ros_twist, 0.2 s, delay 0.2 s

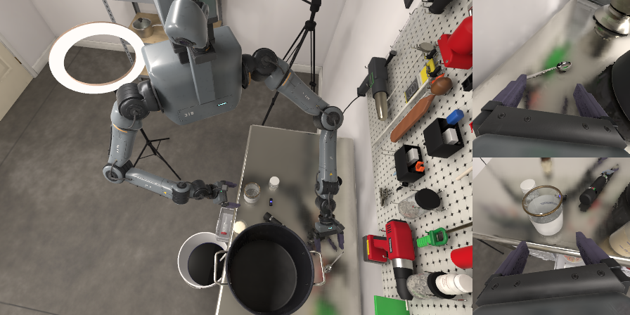R 318 23 56, 16 74 -65, 98 -21 0, 94. L 695 328 41, 77 -13 -63, -17 -99 0, 94. Base. Camera 746 -121 1251, -46 16 -87, 36 93 -1

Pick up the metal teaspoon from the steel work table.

right_twist: {linear: {x: 0.007, y: 0.040, z: -0.004}, angular: {x: 0.00, y: 0.00, z: 0.00}}
right_gripper: {position: 0.094}
left_twist: {linear: {x: 0.023, y: -0.008, z: 0.000}, angular: {x: 0.00, y: 0.00, z: 0.00}}
left_gripper: {position: 0.094}
cmd_vel: {linear: {x: 0.000, y: 0.000}, angular: {z: 0.00}}
